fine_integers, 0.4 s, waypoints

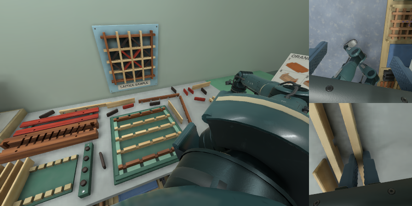R 84 -791 19, 0 0 -100, -49 -87 0, 11. L 309 387 147, 0 0 -100, 72 -69 0, 110. Base. Head -50 38. Camera 85 -66 491, 51 -60 -62, -77 -64 0
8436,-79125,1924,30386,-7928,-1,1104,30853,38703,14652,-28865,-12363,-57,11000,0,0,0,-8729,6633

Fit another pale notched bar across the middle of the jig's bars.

8634,-78831,6426,30389,-7911,26,36,30826,38727,14667,-28865,-12365,-56,11000,-19,-18,-2,-8721,6633
